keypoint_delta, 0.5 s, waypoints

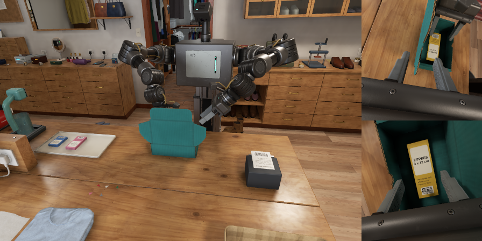R -61 547 932, 34 94 -6, -18 0 -98, 67. L 80 421 830, -69 70 14, 17 -3 98, 44. Base. Camera 638, -2 46 89, 100 3 0

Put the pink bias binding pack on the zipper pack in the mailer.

R386478523500499502500500502 L499500499500501501500501501 B500500500
